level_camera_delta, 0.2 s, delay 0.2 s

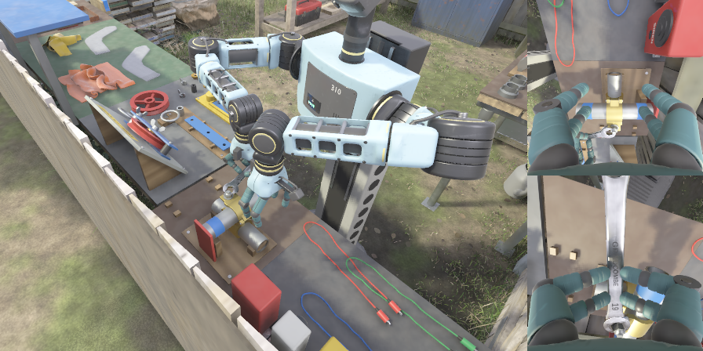R -34 684 675, 0 100 -1, 86 -1 -51, 9, tips 19 -12 108, 19 13 108, -19 13 108, -19 -13 108. L 21 593 474, 0 100 0, -72 0 -69, 70, tips 18 43 131, 19 -43 132, -19 -43 131, -19 43 132. Base. Camera 809, 2 72 70, 100 -2 0

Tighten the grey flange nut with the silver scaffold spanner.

R501499489500506500491t500509494i500486489m500485488r500514489 L500500500500500500501t500500500i500500500m500499500r500501500
